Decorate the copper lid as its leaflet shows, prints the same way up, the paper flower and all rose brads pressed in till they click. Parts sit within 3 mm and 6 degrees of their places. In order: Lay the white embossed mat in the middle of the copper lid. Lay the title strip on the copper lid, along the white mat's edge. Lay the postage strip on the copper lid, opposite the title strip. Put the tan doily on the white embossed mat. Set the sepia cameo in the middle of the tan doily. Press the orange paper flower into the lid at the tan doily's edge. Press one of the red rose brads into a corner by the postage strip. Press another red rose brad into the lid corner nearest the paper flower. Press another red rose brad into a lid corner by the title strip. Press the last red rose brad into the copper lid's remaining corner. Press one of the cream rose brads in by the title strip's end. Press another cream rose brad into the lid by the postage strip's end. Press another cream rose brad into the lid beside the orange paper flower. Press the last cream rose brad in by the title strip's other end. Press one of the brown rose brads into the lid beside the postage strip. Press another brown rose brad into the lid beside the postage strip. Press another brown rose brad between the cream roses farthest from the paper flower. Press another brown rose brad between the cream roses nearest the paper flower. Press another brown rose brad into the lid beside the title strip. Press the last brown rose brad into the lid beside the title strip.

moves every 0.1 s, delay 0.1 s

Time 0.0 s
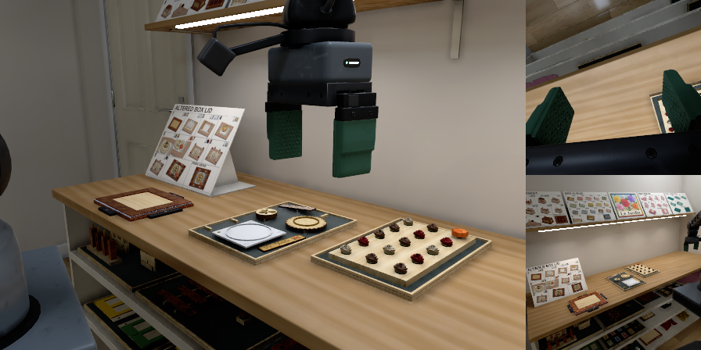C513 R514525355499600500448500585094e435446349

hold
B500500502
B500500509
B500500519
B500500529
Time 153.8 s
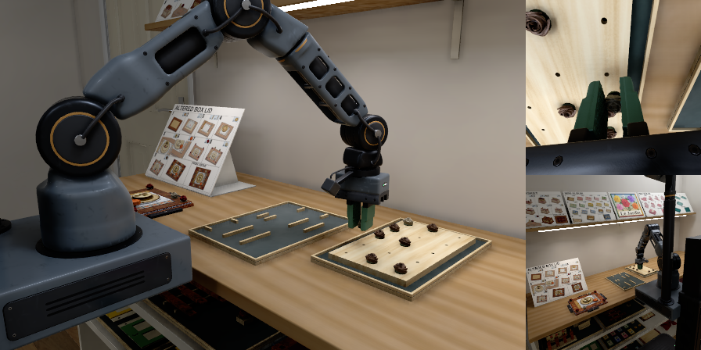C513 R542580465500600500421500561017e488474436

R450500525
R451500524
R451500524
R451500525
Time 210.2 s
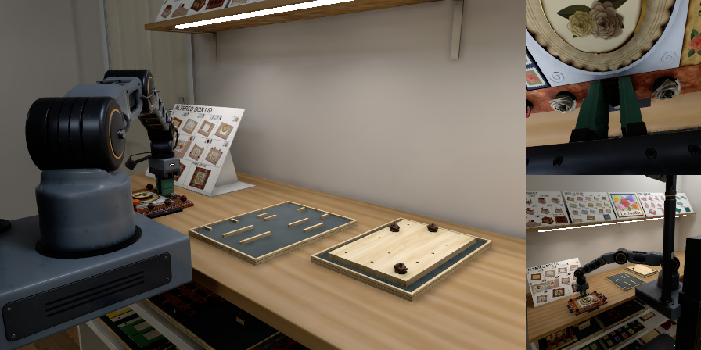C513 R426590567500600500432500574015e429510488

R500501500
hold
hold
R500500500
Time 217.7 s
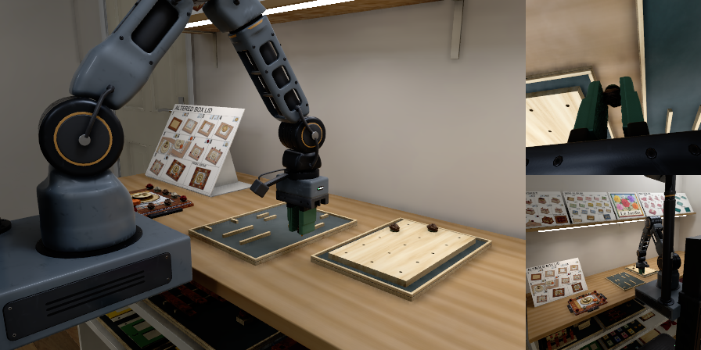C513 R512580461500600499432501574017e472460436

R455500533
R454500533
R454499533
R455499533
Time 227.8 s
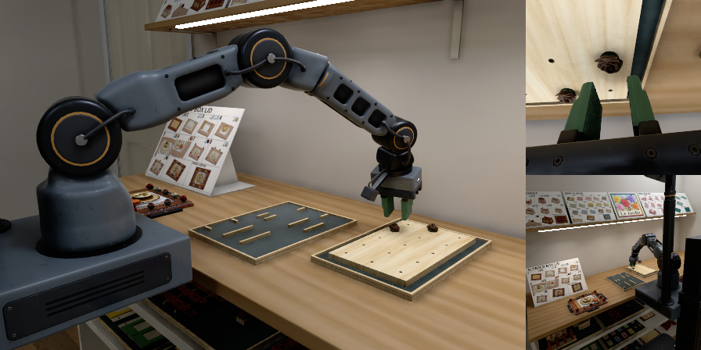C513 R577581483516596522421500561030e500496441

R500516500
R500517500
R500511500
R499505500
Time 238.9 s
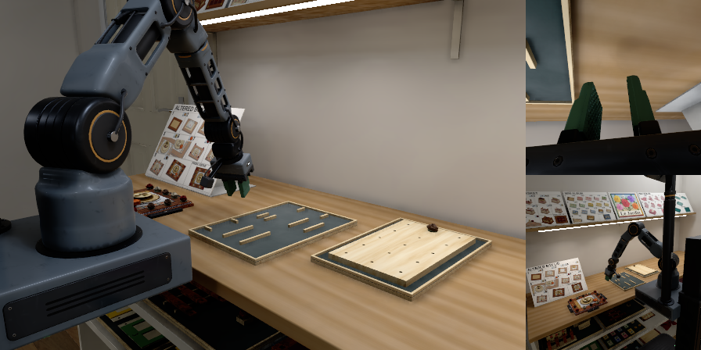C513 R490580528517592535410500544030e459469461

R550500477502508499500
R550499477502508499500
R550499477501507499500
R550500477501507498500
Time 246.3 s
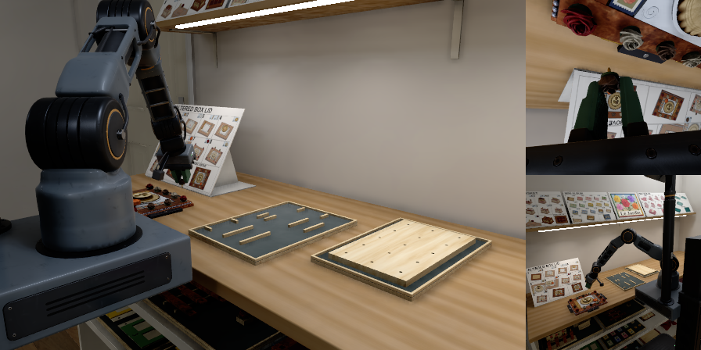C513 R436578564508587549401501514017e431479476

R450502523501492500500
R450502523502492500500
R451502522502493500500
R456503520501494500500
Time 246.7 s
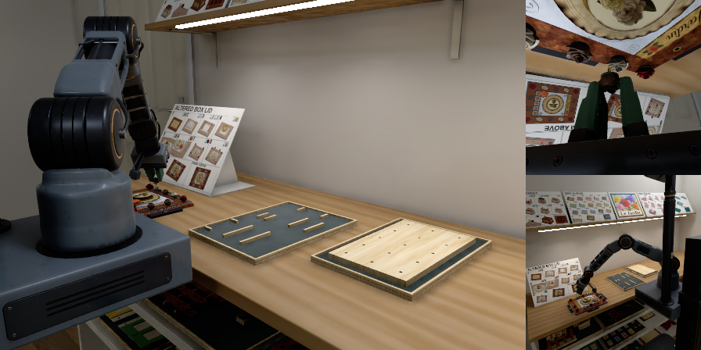C513 R414579574502586551400500502017e422488480

R464505517501494500500
R477508511
R488510506501498501500
R495507502
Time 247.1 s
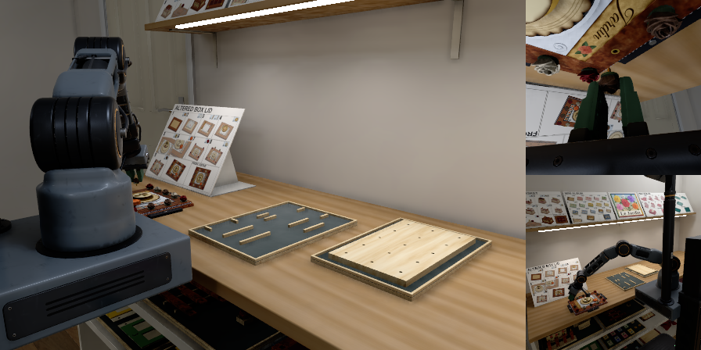C513 R400582580498585552400501496017e417496483

hold
hold
hold
hold
R500504500
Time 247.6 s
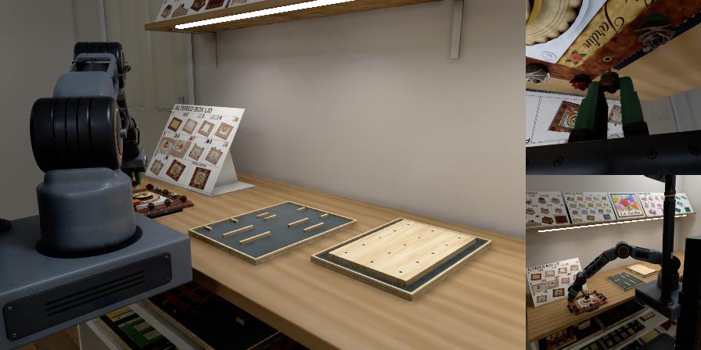C513 R400583580497585552400500495017e417496483

R500507501
R500508501
R501506500
R501507499
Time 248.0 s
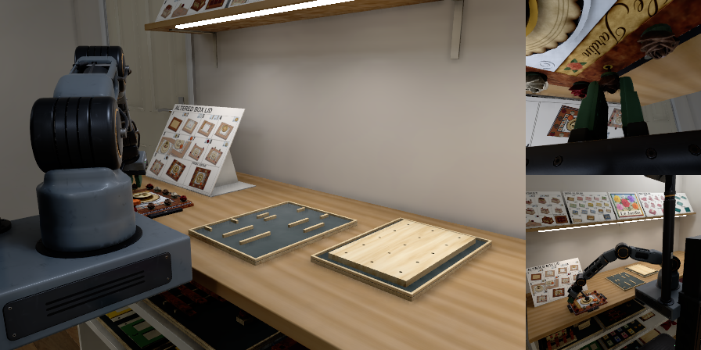C513 R400586580497585552400500495017e417498484

R500509500
R500507500
hold
hold
R500504500500500499490
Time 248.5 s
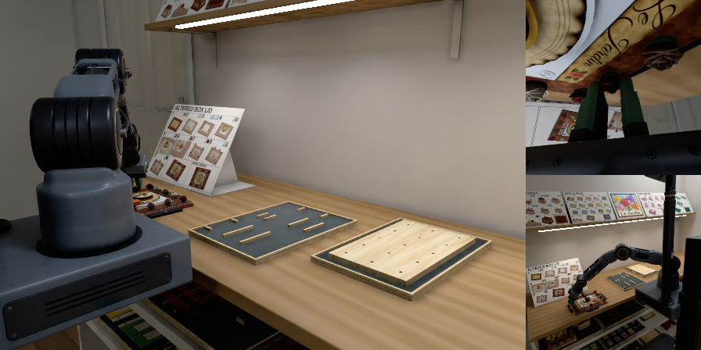C513 R400588580497585553400500495017e416499484

hold
hold
hold
hold
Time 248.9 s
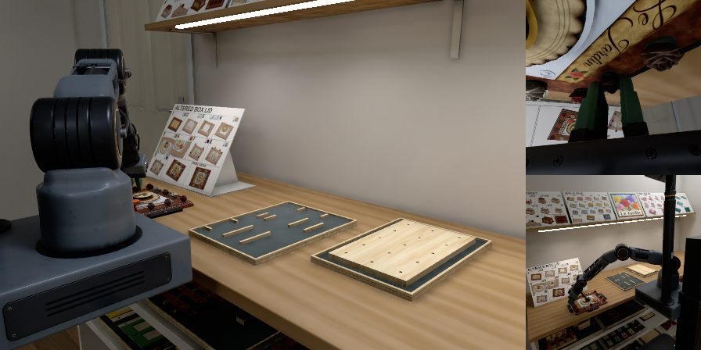C513 R400588580498585553400501495015e416499484

hold
R500509500
R500513501
hold
hold
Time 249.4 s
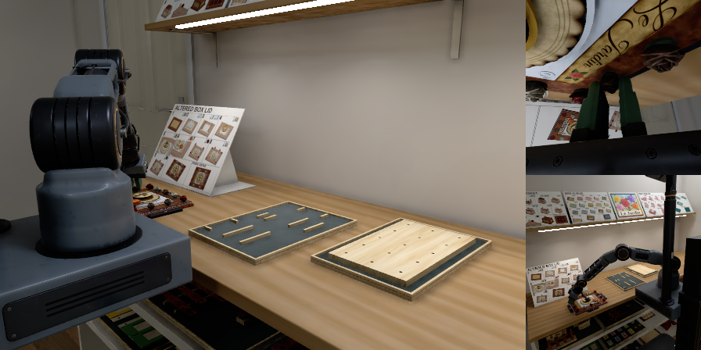C513 R400588580498585553400501495015e416500484

R500507501
R500502500499500500515
R500501500
hold
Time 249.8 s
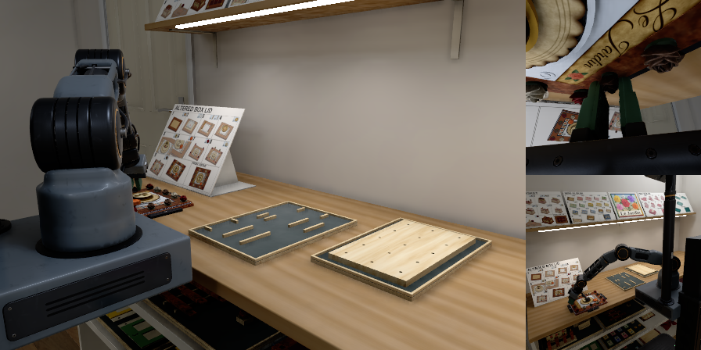C513 R400588580498585552400501495015e416500484

R500500500
hold
hold
R500498500
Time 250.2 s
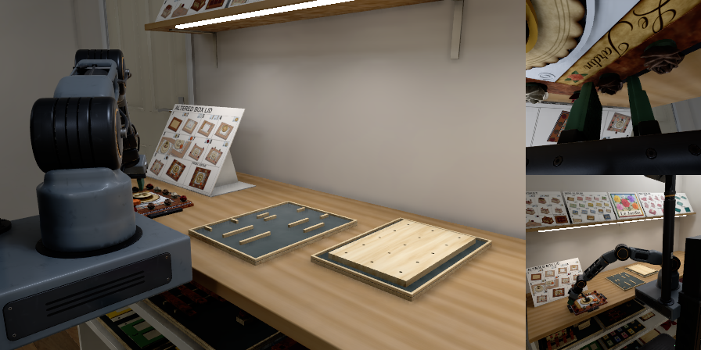C513 R400588580498585552400501495030e416500484

R500490500
R500481498
R500478487499500500500
R500479474497500500540
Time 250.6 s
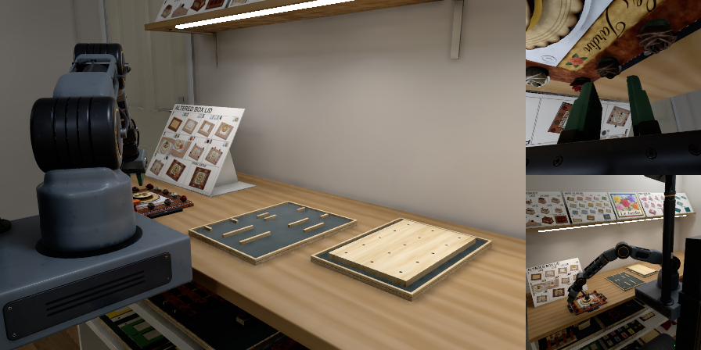C513 R400582578498586552400501495030e417493482

R500481461496500500540
R500483451495500500540
R500484447494500500540
R500485447494500500540
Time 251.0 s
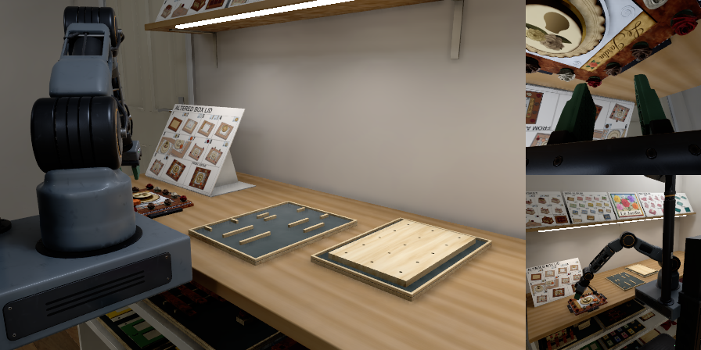C513 R400573556498589545400500495056e417476472

R500485447494500500540
R501485446493500500533
R501486448493500500500
R500487451494500499500
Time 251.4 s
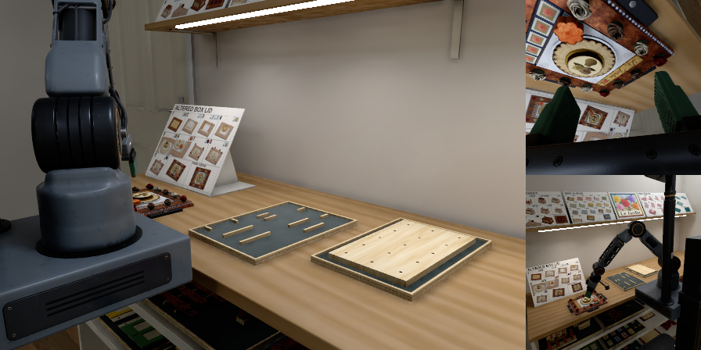C513 R400567536498592538400500495088e419462458

R499489460495500499500
R500492470496500500500
R500496484
R500499494
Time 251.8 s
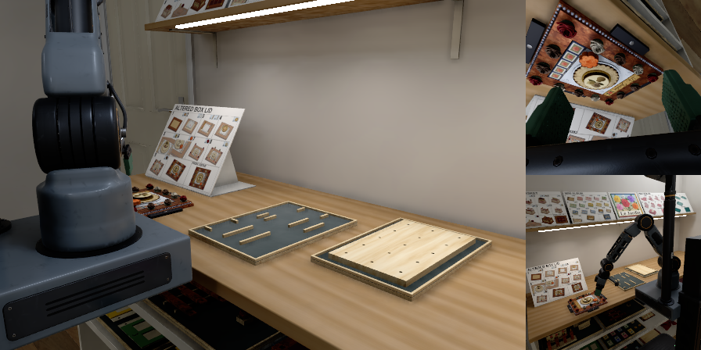C513 R400563523499594534400500495094e420456449

hold
hold
hold
hold
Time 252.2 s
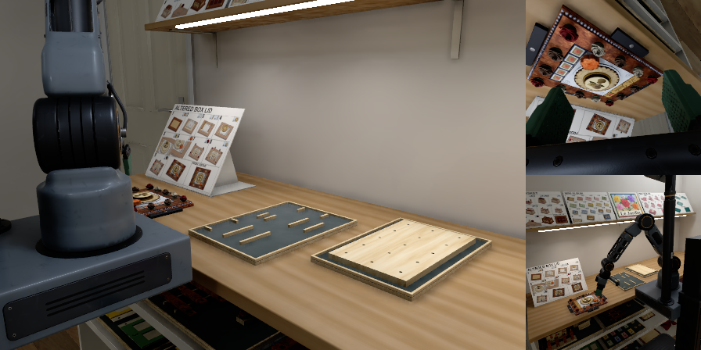C513 R400563523499594534400500495094e420456449

hold
hold
hold
hold
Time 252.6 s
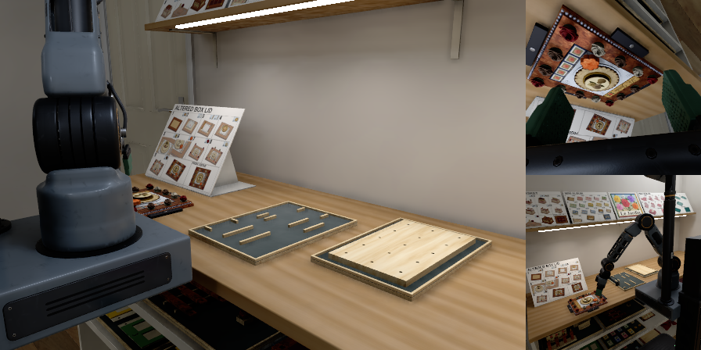C513 R400563523499594533400500495094e420456449

done
